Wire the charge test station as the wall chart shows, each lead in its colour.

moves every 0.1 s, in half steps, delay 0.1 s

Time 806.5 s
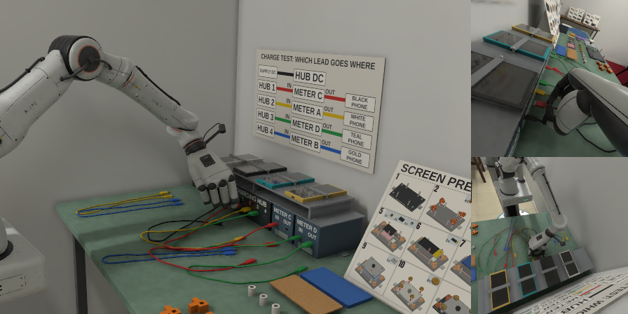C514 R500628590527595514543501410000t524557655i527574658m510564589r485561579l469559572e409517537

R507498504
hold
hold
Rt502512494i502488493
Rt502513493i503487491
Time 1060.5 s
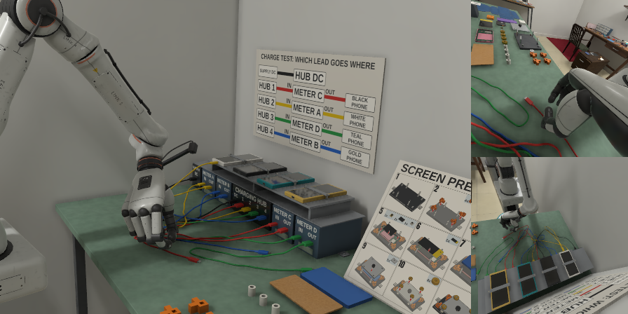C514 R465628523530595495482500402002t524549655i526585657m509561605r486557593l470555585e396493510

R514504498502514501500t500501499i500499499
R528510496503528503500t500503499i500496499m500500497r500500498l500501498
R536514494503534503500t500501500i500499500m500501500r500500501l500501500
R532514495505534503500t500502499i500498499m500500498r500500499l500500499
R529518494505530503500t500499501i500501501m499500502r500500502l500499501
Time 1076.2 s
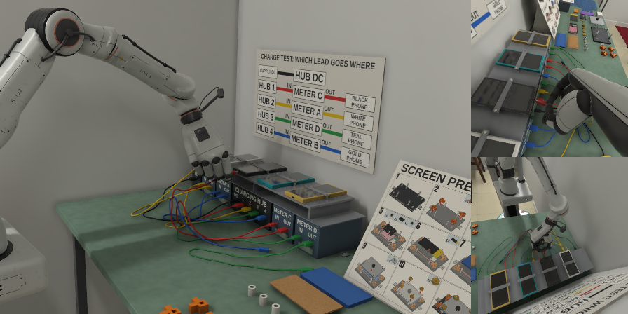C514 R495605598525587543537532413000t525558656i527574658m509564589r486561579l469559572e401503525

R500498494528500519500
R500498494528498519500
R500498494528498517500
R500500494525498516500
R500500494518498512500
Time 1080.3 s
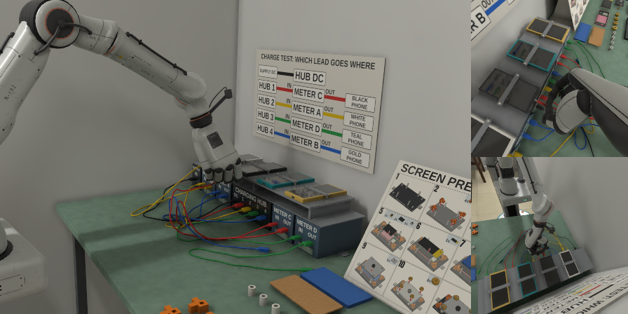C514 R498605597508582557554545429000t525558656i528574657m509564589r486561579l469559572e402499516

Rm500499503r500499502
R499498498t502515491i503486491r500499502l501499502
R498498499498500499500i503485491
R498496499490500493500t502516491i503485490
R498494501482500488500i503484490
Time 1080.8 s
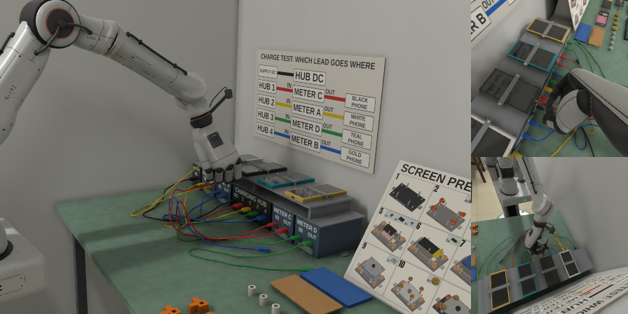C514 R498605597508582557554544428000t525558656i527574658m509563592r486560582l469558574e402499516

R499496502477500486500t502517490m500500499r500500499
R499496502477500486500t502518490i503483489l500501499
R499496502477500486500
R498496501477500484500t503519489i504482488m500501499r499501499
R499496502477502484500r499501499
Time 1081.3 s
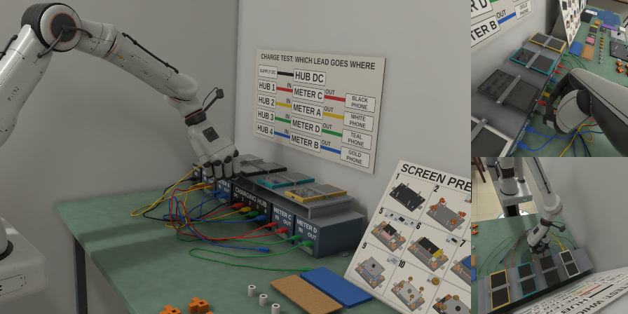C514 R498605596518590540558523422000t524558656i527574658m509563591r486560581l469559574e401501522

R499498502477502486500t503520488i504481487m500501499r500501498l501500499
R499498502477500486500m500500499
R499496502477500484500
R499496502477500484500l500501500
R499498502479500485500
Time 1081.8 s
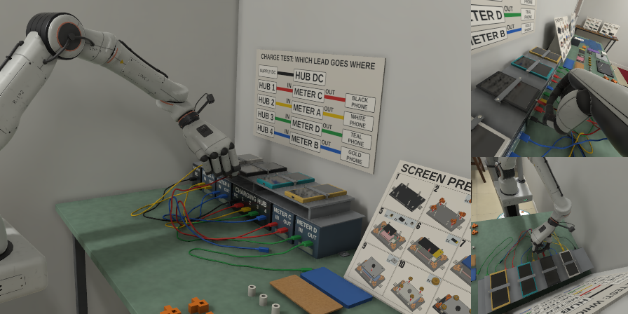C514 R499605596530593520560498420000t524558656i526574657m510564590r486561580l469559572e401506529

R501498502m500500499
hold
hold
hold
R500498500490500494500
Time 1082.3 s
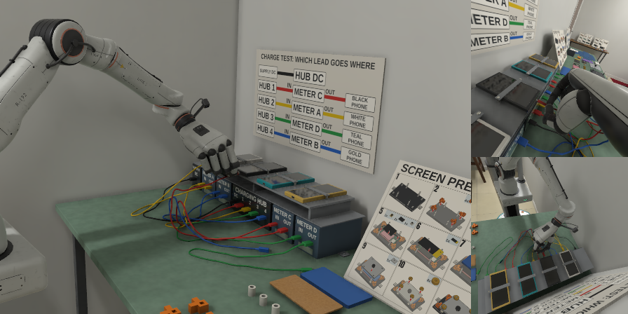C514 R499605596536593511559486420000t524558656i526574657m510564589r486561580l469560572e400508533

R501496502480500489500
R499498504477500486500
R499498502479500485500
R501498502479500485500
R501498504477500484500
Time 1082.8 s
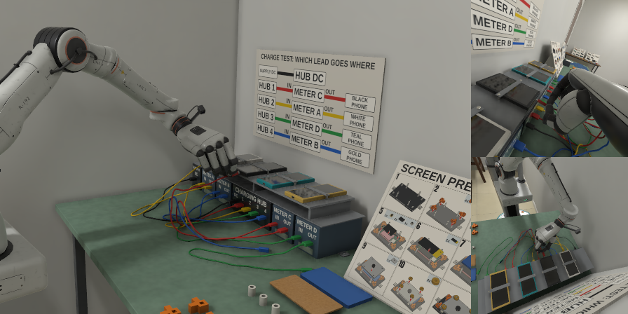C514 R499605595545589496557467424000t524558655i526574657m510564589r486561580l469560572e400515540

R499498504477500484500
R501498504479500485500
R501500504479500485500
R501500504479500485500
R502498501487500489500
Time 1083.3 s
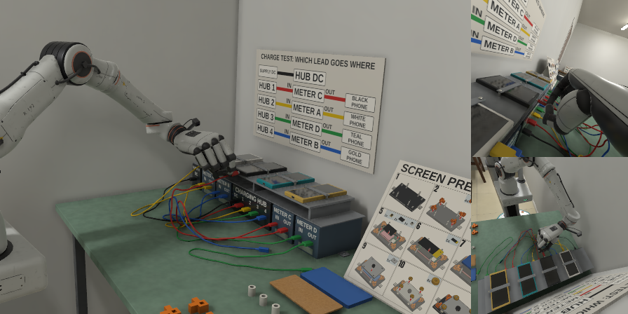C514 R499605595556580478551445434000t524558655i526574657m510564589r486561580l469560572e401524547

hold
hold
hold
hold
hold
R502496501492500494500
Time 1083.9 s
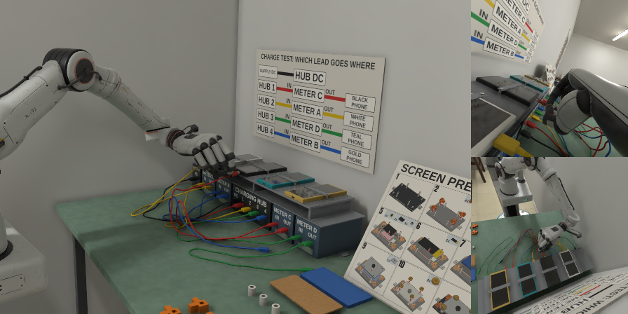C514 R499605595559577475549441436000t524558655i526574657m510564589r486561580l469560572e401525548

R501496502483498490500
R501500504480498487500
R501500504479498485500
R501500504479498485500
R502498501482498486500
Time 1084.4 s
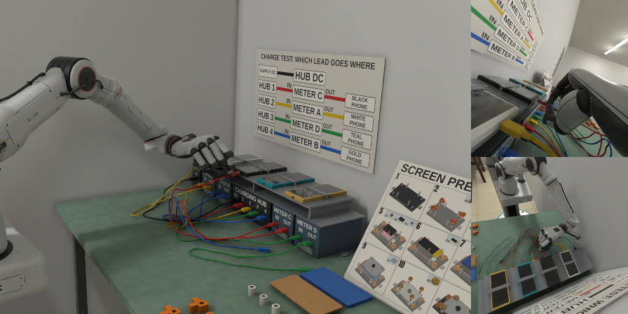C514 R499604595565567465544429446000t524558655i526574657m510564589r486561580l469560572e401531552

R504500501480498487500
R502500501479498485500
R503500503481498485500t503519489i504482488
R502500501482498486500t502516491i503484490m500500501
R502498501487498491500t502515492i503485491m500500502r500500501l501499501
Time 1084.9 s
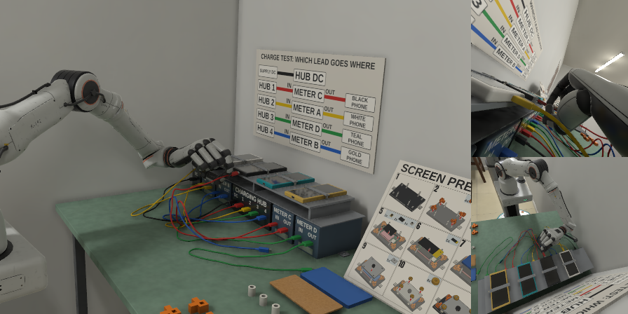C514 R499604595574550455535414462000t524558655i526574658m510564589r486561580l469560572e402541556

Rt502516491i503485490
R504496501i502484490r500499501
Rt502517490i503484489
Ri503483489
Rt502518490
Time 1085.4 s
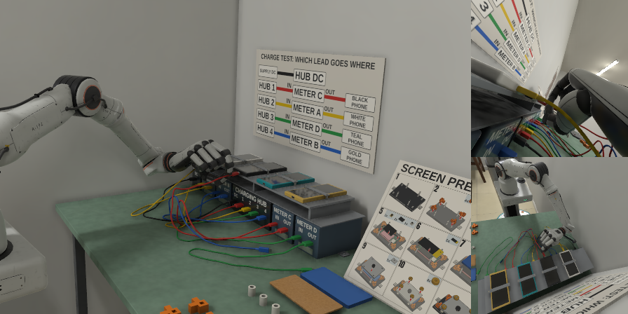C514 R499604594575546453533412466000t525558655i527574658m510564591r486560581l469559573e402542557

Rt502517490
Rt502515491i503485490
Rt502516491
R501496502i503484490
R501494504t502514492i503486491m500499501l501500501
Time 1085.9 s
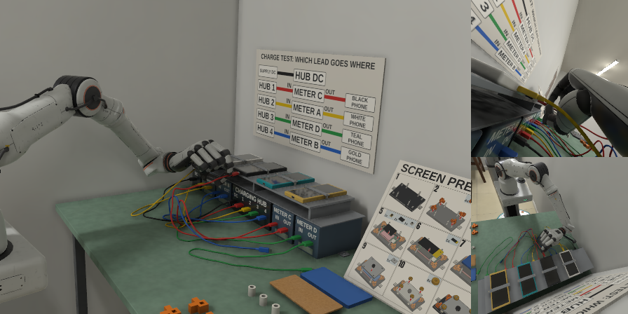C514 R500604595575546453533412466000t524558655i526574658m510564591r486560581l469559573e402542557

R501494504t502512493i503488492m500499502r499500501
R501494504t501513493i502487492
Rt501514493l501500501
Rt500514492i500486491
Rt502515492
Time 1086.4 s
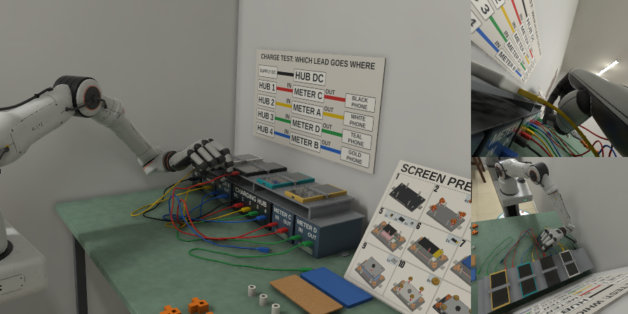C514 R499604595575546453533412466000t525558655i527574658m510563592r485560582l469558575e402542557

Ri502485490m499500499
Rt500516491r500500499
Ri500484490l500500499
Rt501517490i502483489
Rr500500499
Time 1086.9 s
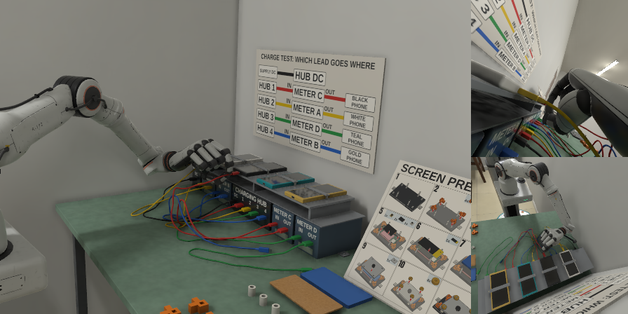C514 R499604595575546453533412466000t524558655i526574658m509563591r485560582l469558574e402542557

Rt503518489i504482488m500501499
Rr500501499
R500498500t503519489m500501499l501501499
R501496502i504481487m500500499r500501498
Rl500501499
Rm500500499
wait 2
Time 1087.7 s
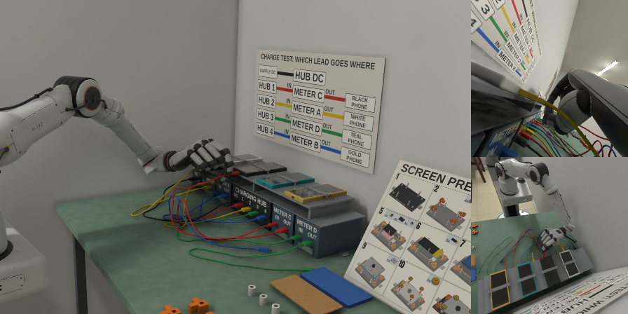C514 R499604596575546453533412466000t525558655i527574658m509564589r486561580l468560572e402543557

R502496501
R505496503
hold
R505496505
hold
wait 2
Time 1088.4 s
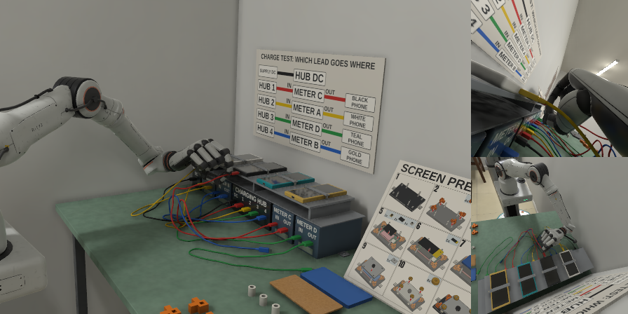C514 R499604596575546453533412466000t525558655i527574658m509564589r486561580l468560572e402543557

R507496504
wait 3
R504496501
hold
hold
R500496500t502512492i503488491m500500503r500499502l501499502
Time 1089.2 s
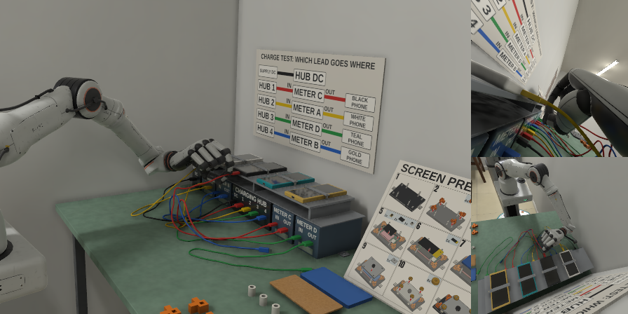C514 R500604596575546453533412466000t525558655i527574658m509564589r486561580l468560572e402543557

R497496497t500500497i500501496m500497506r500497509l502497507
Rt498491500i497510499m500500511r500497507l501498507
R504498501502500501500t495490500i492512500m500500509r500498510l500498505
R496498493512500507500m500500509r500499507l500499502
R491492490523500514500t500497500r500498504l500500502
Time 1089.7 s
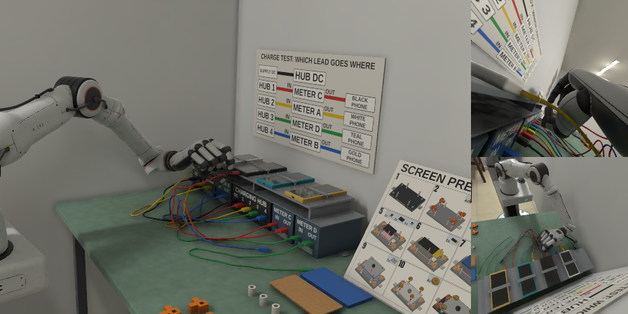C514 R500604596575548454534413464003t524550654i526584656m509563601r486557590l469557580e402543557

R491490490526500518500i500501500m500500503r500500502l501500502
R494490493528500519500i500499500m500500502l501500502
R496490493530500519500m500500501l501500502
R496488495530500519500l500500502
R496490495528500519500
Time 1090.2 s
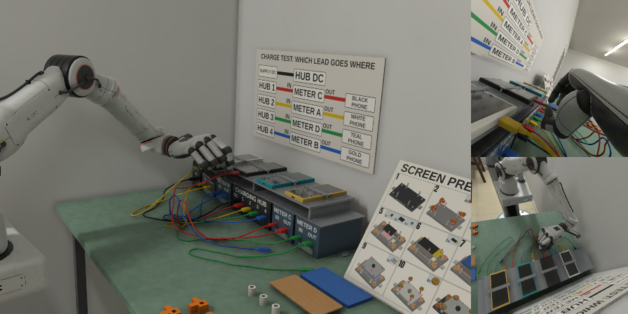C514 R497603596565570471547433442004t524548654i525585657m509562605r486557594l470556583e399526550

R498488494528500519500l500499501
R498488492528500519500l501499501
R498484492528500519500
R497478490528498519500
R497472488528500519500
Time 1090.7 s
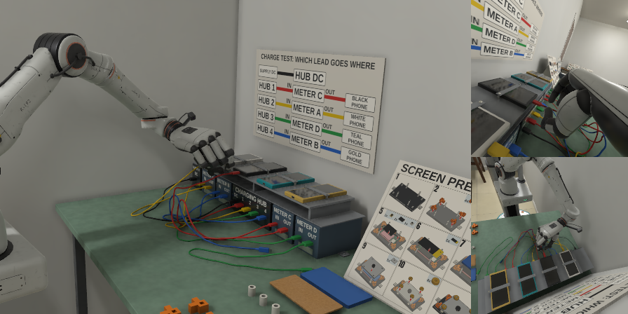C514 R496602596553584490555457429004t524548654i525585657m509562605r486557594l470555584e398516542

R498470486528500519500
R499472488528500519500
R498472486528500519500
R497472488526500518500
R497480490516500512500
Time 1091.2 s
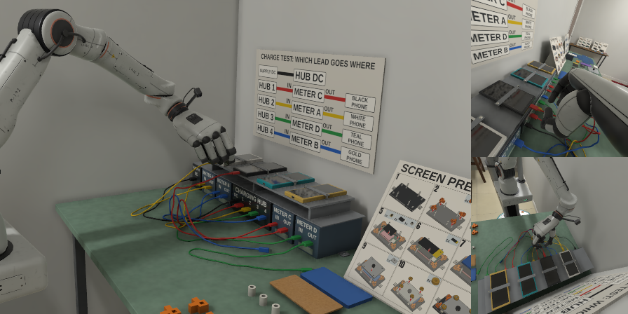C514 R495595595538591514560487421004t524548654i525585657m509562605r486557594l470555584e396503529

R499492496505498505500
hold
hold
hold
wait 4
R497496461501504504500i500501500
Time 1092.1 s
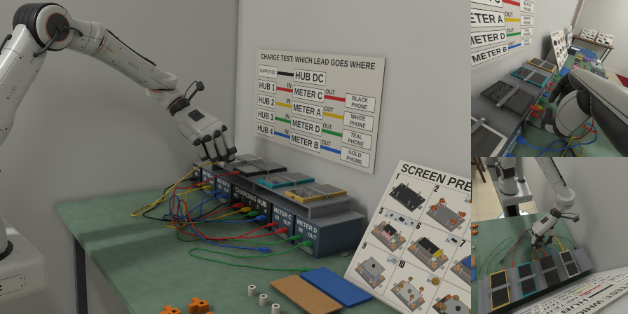C514 R495593594535592518561493421004t524548654i525585657m509562605r486557594l470555584e395500525

R497494424501510510500i500501500
R498492403502512514500i500500499
R499496399502512514500i500499500
R509508398501514510500
R522522402500516506500
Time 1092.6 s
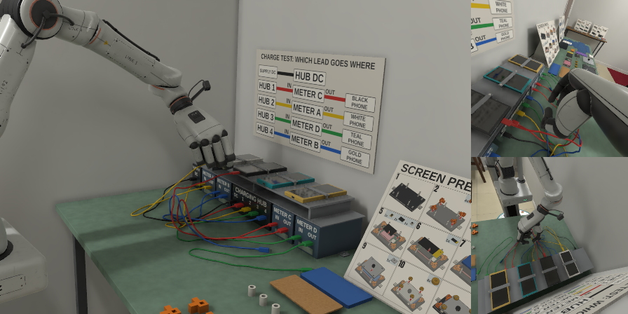C514 R495593570528595517553500415004t525548654i525586657m509562605r486557594l470555584e393493513

R534532407499516504500
R543532409498516501500
R544530411498516501500
R544532411498516501500
R544530411499514498500
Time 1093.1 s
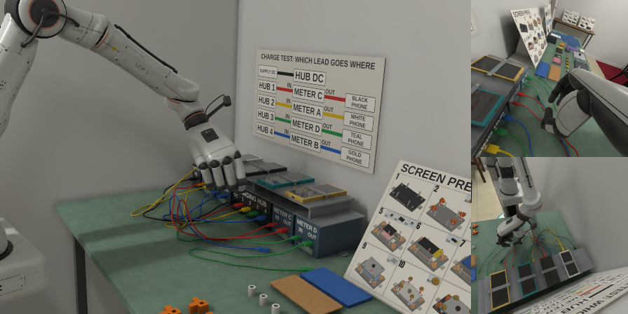C514 R506603545527595513540501408004t525548654i525586657m509562605r486557594l470555584e400494508

R544530411499514498500
R542530413498516499500
R544532413498516499500
R543536415498514499500
R539542416499514498500
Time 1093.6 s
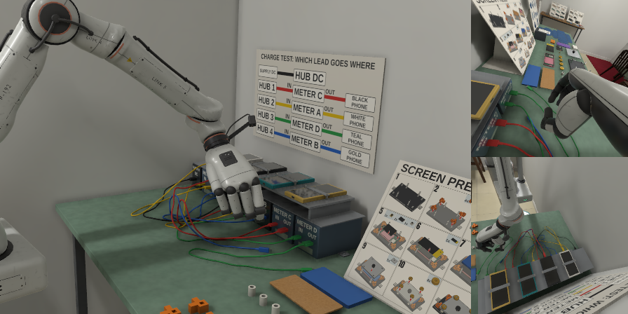C514 R517611524529595509528501404004t525548654i525586657m509562605r486557594l470555584e407496505

R531554433499512498500
R524562452
R516560467498504499500
R510548476
R505528488499502498500
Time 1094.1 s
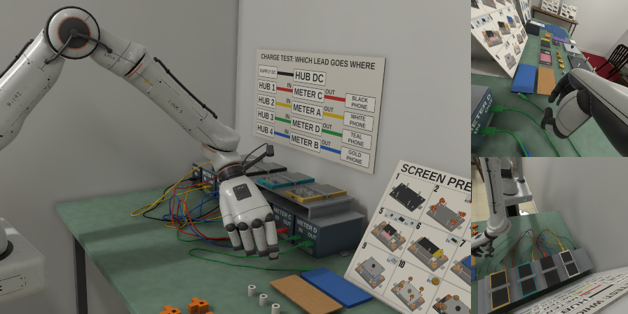C514 R525627509529595507521501402004t525548654i525586657m509562605r486557594l470555584e418503503

hold
hold
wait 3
R498498501
hold
R498498501
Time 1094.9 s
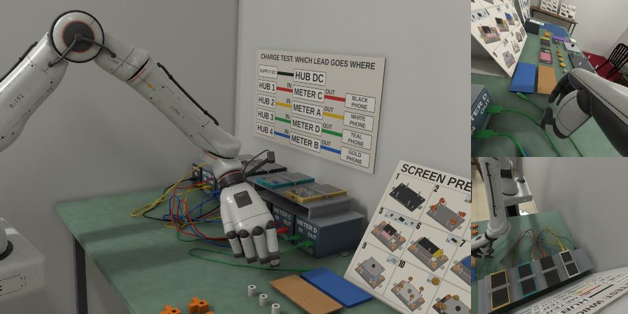C514 R525629508530595506520500402004t525548654i525586657m509562605r486557594l470555584e420505504

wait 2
R510510506
R521522509
R521526509
R511522503
R502518501499498498500
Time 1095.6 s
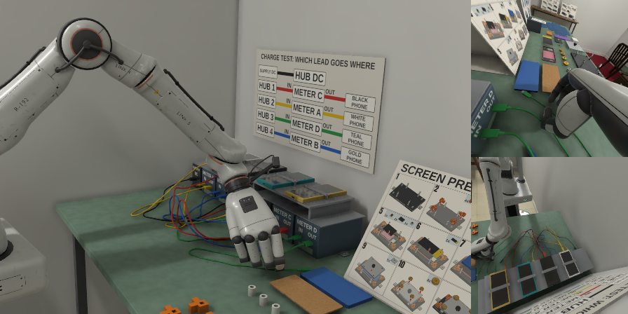C514 R529633510530595506520500402004t525548654i525586657m509562605r486557594l470555584e424509505

R500512500
R500504500
Rt500499500
hold
Rt500499501
Rt500502501i500497500
R498502499t500504501i500495500
R498504499
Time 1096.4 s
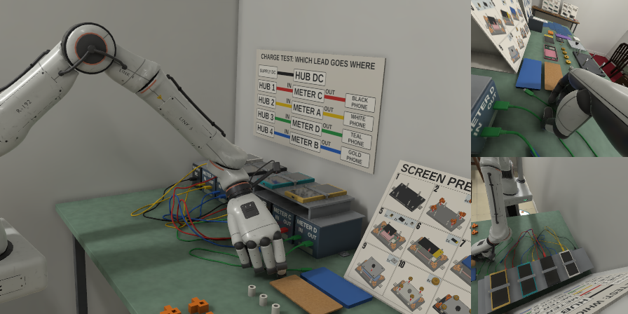C514 R530636510530595506521500402004t525548654i525585657m509562605r486557594l470555584e425510506

Rt500504500i501495500
R496504499i500495500
R486500496t499503500i500495500
R475498492500496500500t499503500i500495500
R462496490500492500500t499503501i501495500
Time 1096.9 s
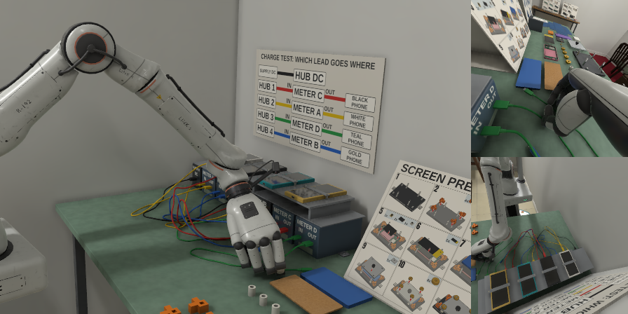C514 R529636510530595506521500402000t525554654i526577657m509562605r486557594l470555584e425510506

R453494488500488500500t500503500i501495499
R446494486500486500500t500504500i501495499
R444496485500486500500t500505500
R445500482500486500500t500500499i500499499
R450502483501486502500t500507496i501492495m500500498r500500498l500500499
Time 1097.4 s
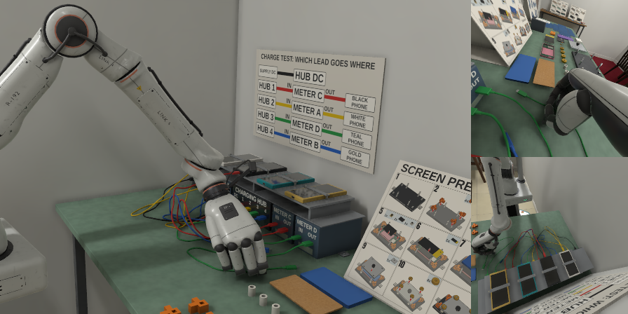C514 R516635507530595510532500405000t525557656i527574658m509562605r486557594l470555584e416501502

R456502485501490502500t502514492i503485490m500499495r500500496l501500496
R465502487501492502500t502520489i504480487r500500496
R481502491i504481487m500500495r500500496l501501496
R493502496t503520489m500500495r500500496l501501496
Rr500500496
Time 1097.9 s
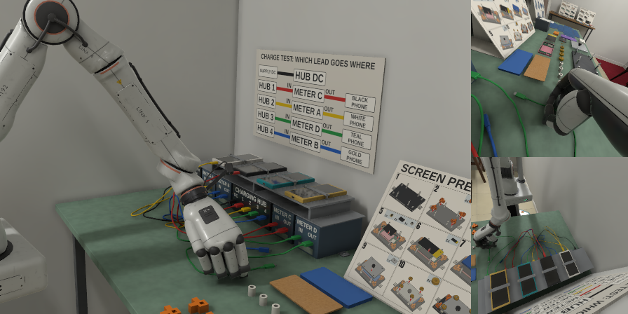C514 R506636503528595513541500409000t525557655i527573657m509561599r486557589l470556580e409496499

Rm500500496r500501496l500501497
R499498498m500500496r500501496l500501497
Rm500500496r500501496l500501497
Rm500501496r499501496l500501497
Rm500501497
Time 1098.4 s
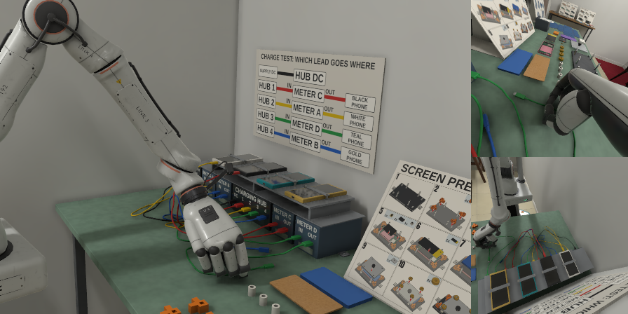C514 R506636503528595513540500408000t525557655i527573657m509561593r486558583l470557575e409496498

hold
R498500501t502515491i503486490m500500502r500501501l500500501
Rt500504496i500498495m500499508r500500505l500499502
Rt500494499i499508499m499499511r500499512l501498506
Rt500492500i499510500m499500507l501498510
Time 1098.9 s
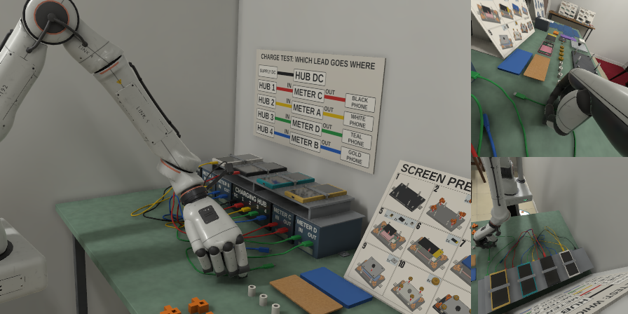C514 R506636503528595513540500408000t525557653i526576655m509561598r486558586l469557576e410496499

Rt500491502i499510501m500500503
Rt500496501i500504501m500500503r500500503l500499505
Ri500501500m500500503r500500501
R500498500m500500503
R505484505m500501503
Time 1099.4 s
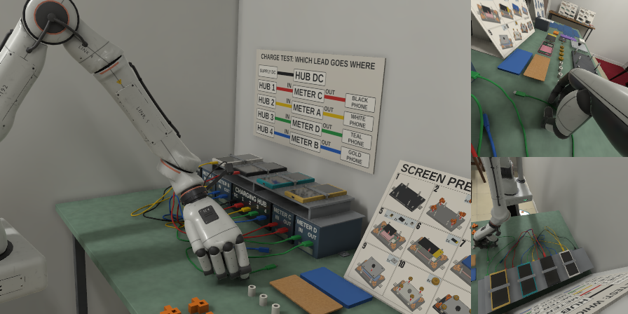C514 R506636503528595513540501408003t524549655i526585657m509561603r486557594l469555585e410496499

R511468509498502501500
R521466517497506503500
R530478525496508507500
R522490521496506507500
hold
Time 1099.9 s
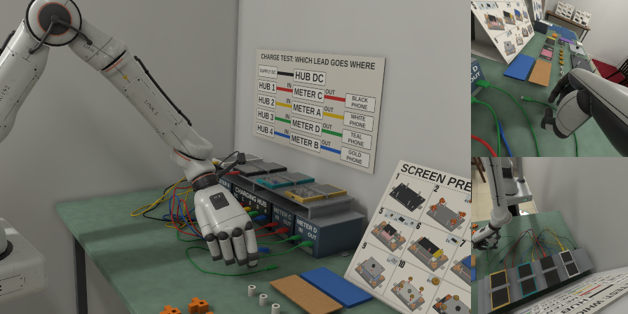C514 R512630508524597509536499407003t525549655i526585657m509562605r486557594l469555585e411498501

hold
hold
hold
hold
hold
